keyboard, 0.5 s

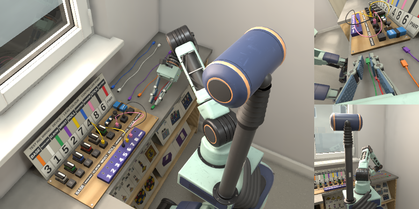R -8 1151 1066, -44 50 -75, -87 0 50, 19. Base. Camera 1187, 0 74 67, 100 0 0

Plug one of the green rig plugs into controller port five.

> a2 f12 s2
